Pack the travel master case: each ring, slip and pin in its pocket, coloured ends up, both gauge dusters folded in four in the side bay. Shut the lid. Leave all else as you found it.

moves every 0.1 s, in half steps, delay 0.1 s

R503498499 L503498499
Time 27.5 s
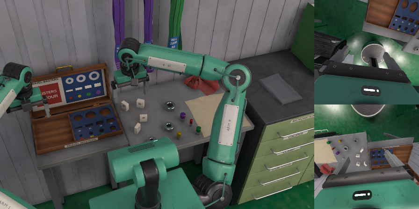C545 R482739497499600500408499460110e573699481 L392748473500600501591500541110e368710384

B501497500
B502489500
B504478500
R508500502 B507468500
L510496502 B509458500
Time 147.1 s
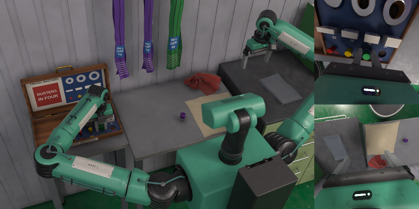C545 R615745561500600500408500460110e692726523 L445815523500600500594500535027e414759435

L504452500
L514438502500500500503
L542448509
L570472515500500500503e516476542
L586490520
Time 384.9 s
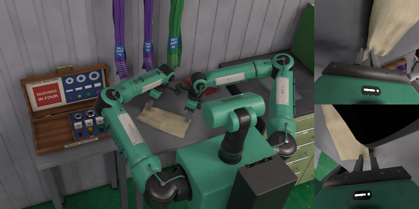C545 R546819545484597483535522591021e646747559 L500819563468594490465478409021e461749497

R505480509505500498500 L504480506506500496500
R503476503506500496500 L501476503506500496500
R500476500506500496504e494478495 L500474500504500495504
R499476497505500498500 L498476499503500497500
R500478500504500500500 L500480500503500497500
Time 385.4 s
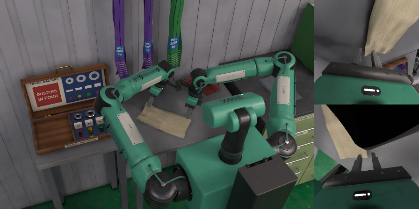C545 R547814547486598488535517592029e646743558 L501814565471596494464484408029e460746496

R500484500503500499500 L503484499
R500490500 L501490498
R499494497 L499494497
hold
hold
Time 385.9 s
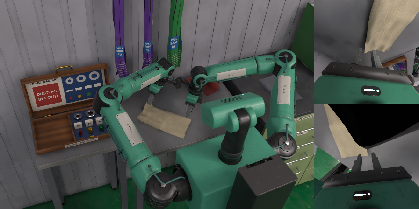C545 R547811548487599490536514592029e646741557 L501811566472596496464485408029e460744495

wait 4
R500500496
hold
hold
hold
R501494498502496501500 L502496492502496496503
R503490497504492500505 L504492482503492495505
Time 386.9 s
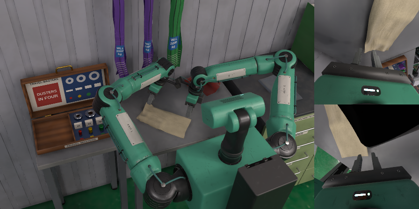C545 R547811547487599490536514592029e646741557 L501811566472596496464485408029e460744495

R509484495507484499500 L508486468504484491500
R512480492507476499504 L511482457504478486504e471492478
R514476493508470502500 L513478449503472484500e465488471
R514476493508468502500 L515476443504470482500
R511480494508468502500 L519480445504468482500
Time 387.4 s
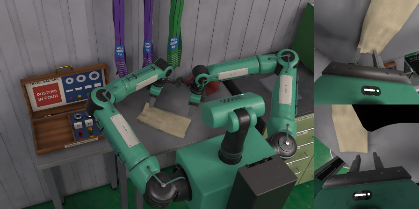C545 R550807546488599493519509598038e648739556 L503807557483598495479491403038e453742489

R506486496507468503500 L522484448504468482500
R503494499504468506500 L527492455505468485500
R502498501501466507500 L531496457506468487500
R500498500501466507500e505512503 L534498461505466489500e484496482
R498498499502468505500 L534498461506466487500e486494483
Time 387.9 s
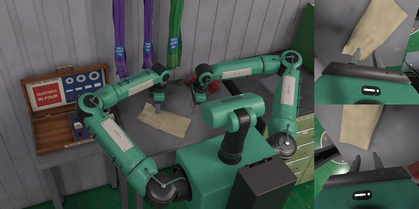C545 R552804546486599494488504599038e652741556 L510804544499600498508498400038e444742481

R498498499502468505500 L532498460504466486500e484496482
R500500500501466507500 L529498461504466486500
R501500498501466507500 L533498462506468487500
R499500497499468506500 L535498463505468489500
R497500492497468505500 L533500467504466491500
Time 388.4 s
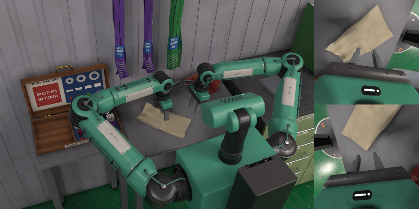C545 R551804547482598491457501590038e654745556 L519804534510599504538500408038e440740476

R496502489497468505500 L535502472505464494500
R494504489497466505500 L535504477504464495500
R495504487497466503500 L536504479504464495500e516480508
R495504487497466503500 L536504479504464495500e519474507
R495502487496468505500e489510506 L535502477504466495500
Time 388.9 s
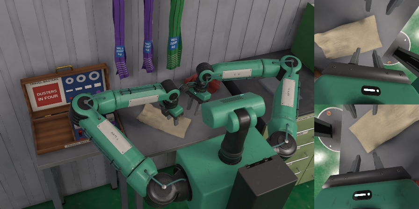C545 R550805544483597483432501573038e653749558 L528805527513598513566501425038e441736476

R497502488496468505500 L535502477504466495500
R497506488497468503500 L533506480503464497500
R494516489497468503500 L531514486503466497500
R491522491499472502500 L525522489503470497500
R492522494500480500500 L516522494503480497500
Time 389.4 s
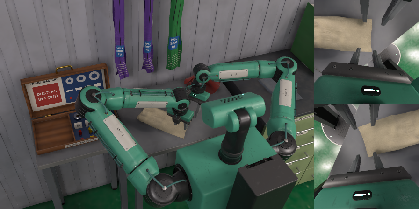C545 R549808542486596474413500549038e649753559 L538807523511597521587501451038e448730479

R494516495500488500500 L508518497503488497500
R497510497 L503510499501494498500
hold
hold
hold
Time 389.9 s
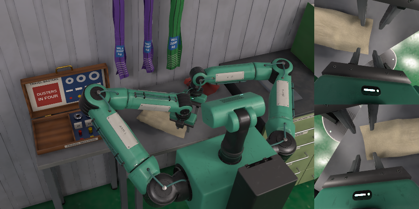C545 R548812541489596473408500539038e647755561 L540812522510597523592500461038e450731482

R499500497499498502500 L499502497499500502500
R498504499497498503503 L498506499498498504503
R495508502493498506500 L498510504495496506500
R494514504491496509500 L497516505492496507500
R494522504490496508500 L498524504492496507500
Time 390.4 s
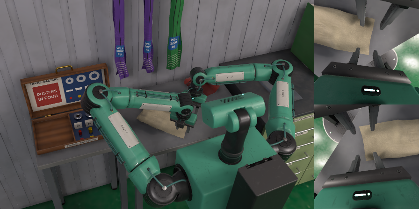C545 R547813541486594469407499538041e647757561 L540813523507598521593502462041e452731483

R495524502490498508500 L497528501492496507500
R496522500 L498524499
R499514497e497506501 L501514498497500501500e506506507
R499506497500498500500e497500501 L499506497
R499500497e497500501
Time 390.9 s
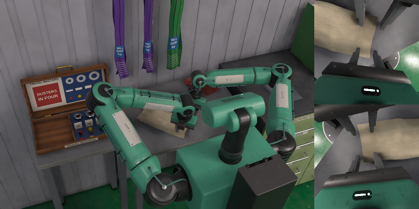C545 R546819542482591464407496536041e649763561 L539819524503599516593503464041e456733487

R499500497500500500500
hold
hold
R499504497 L501504498
R500510496 L501510498
R498514495 L500512500
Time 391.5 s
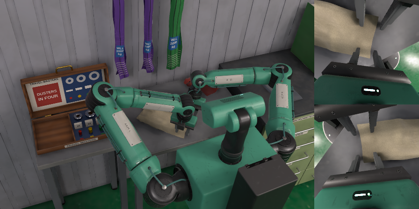C545 R546819542482591463407496536041e648763561 L539820524503599516593503464041e456733488

R498512495 L500510500
L499508497
R500510496
R499508497 L499506497
R501506498 L499504497
hold
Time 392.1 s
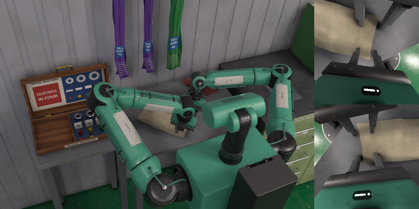C545 R546821542482591464407496536041e648764561 L539821524502599516593504464041e456734488

R499506497498500499491 L499504497500500500491
R496506500 L496504500
R490506502500500500485 L490504502498500499484
R490506502501500498500 L488504501
R491506500501500498490 L491504500501500498490
R493504501501500498490 L491504500500500500490
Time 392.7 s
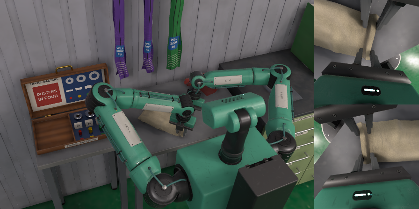C545 R545820542482591463407496536023e647764562 L538821524502599516593504464024e455734488

R493506501501500498495 L491504500498500499494
R492506503 L491504500
R492506503 L491504500
R493506501 L491504500
R496506500
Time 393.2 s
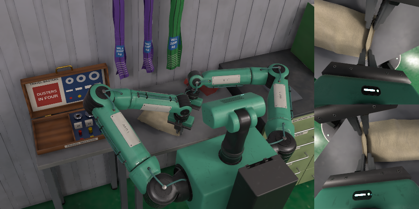C545 R543820543482591463407496536008e645764562 L536821525503599516593503464007e453735486

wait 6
R500504500
R500502500 L497502497
R498500499500500500495 L497500497
R498494499 L499494497
R500490500 L499490497
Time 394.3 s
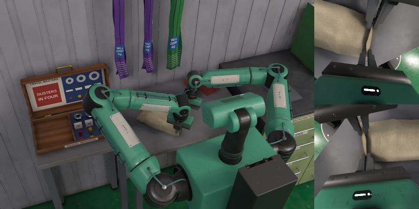C545 R542820543482591463407496536004e644764562 L535821525503599516593503464007e453735486

R501484498 L499482497500500500495
R501478498 L499478497
R501476498 L501476498
R501478498500502500490 L501478498
hold
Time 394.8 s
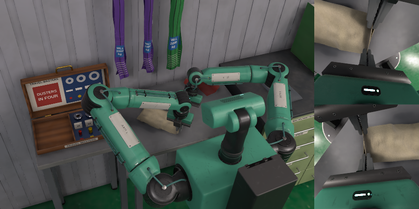C545 R542815544482591463407496536002e644762562 L535816525503599515593503464002e452733485

R499494497
R499498497
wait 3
R501492498 L499490497
R500482500 L498480499
R496470498 L498470499
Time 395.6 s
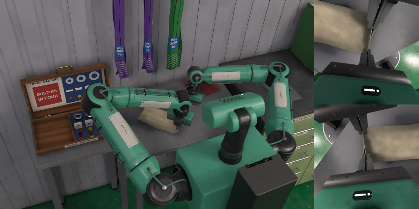C545 R542813544482591463407496536002e645761562 L535814525503599516593503464002e452732484

R494462499 L496464500
R490458502 L490458502
R488456503 L488454503e494480480
R488460503e483476499 L488460503
R488466501e485480500 L490468502
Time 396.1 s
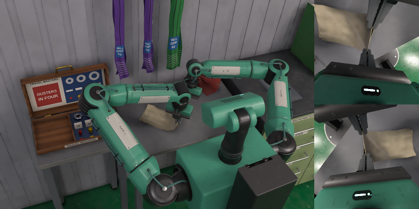C545 R540803544482591463407496536002e643757562 L533804526503599516593503464002e450728480

R493480501 L493482501
hold
hold
hold
R496492498 L496490498
R493484501 L491482500
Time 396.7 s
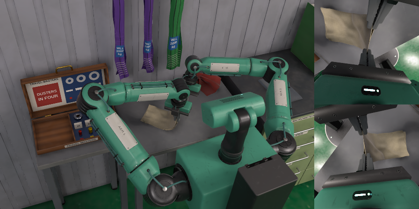C545 R539800545482591463407496536002e641755561 L532801527503599515593503464002e450726478

R485468504501500498500 L483468503501502498500
R477456507501502498500 L477454507
R472446509501504498500 L472444509503502499500
R471442511501504498500 L471440511
R471440511501504498500 L469438510500504500500
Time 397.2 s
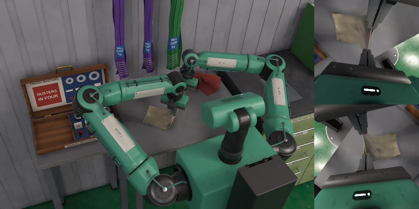C545 R534791547482591463407497538002e636750561 L527791529504599516593503463002e446725473

R470442508501504498500e461466493 L469438510501506498500e486492474
R471440506503508499500 L468440507501508498500e486492474
R472438503503512499500 L469438505501510498500e486496478
R474436499501516498500 L469438505500514500500e487498481
R477436498501520498500 L467440505498518499500e486502483
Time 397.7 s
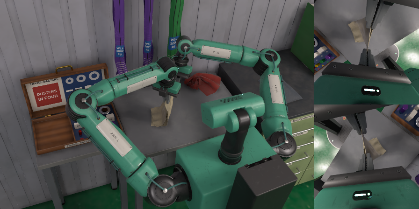C545 R526775549482592465410498543002e627741559 L518775531506598517590502457002e442722466

R476438495500522500500 L465440504498520499500e487502485
R474438495498522499500 L463440503499520497500e489502486
R471444491498522499500 L462444500501520498500
R469454486500522500500 L457450498500522500500
R465466480500524500500 L453460492500524500500
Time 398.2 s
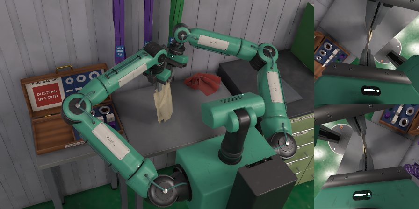C545 R519758548477592468420500560002e621731555 L508759532510598514581500441002e438722460

R463476476500524500500 L451472486500524500500
R460482473502524501500 L448480485500524500500
R458484472502522501500 L448484485500524500500e480514477
R458486472500522500500 L448484485500524500500
R458486472500524500500 L446484484499524502500
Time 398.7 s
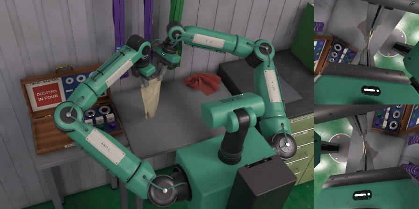C545 R508752542470592475435500576002e614725551 L494752529514598512566500425002e432726454

R455486473500524500500 L444488483499524502500
R452490471502524501500e462476478 L442488482500524500500
R447494471502522501500e456476475 L438492482500522500500
R445496470502522501500e452482475 L436496481500522500500
R449498472500520500500e454488476 L440498483500520500500
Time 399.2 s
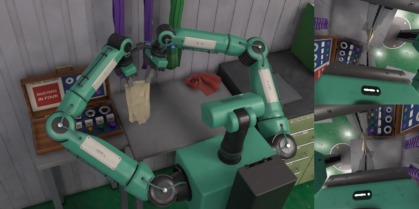C545 R495749534466592482452500588002e604718545 L478749525516598508548500412002e426731447

R454498476500518500500e455490477 L447498486499518502500
R468498483499512502500e468492483 L463498489501512503500
R483498490501508503500e480496491 L479498493502506501500
R495498496 L494498495500504500500
L501496498
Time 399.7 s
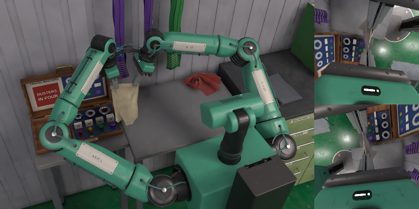C545 R483749529463592486465500594002e595715540 L465749522517598507535501406002e423735442

hold
L503498499
hold
hold
hold
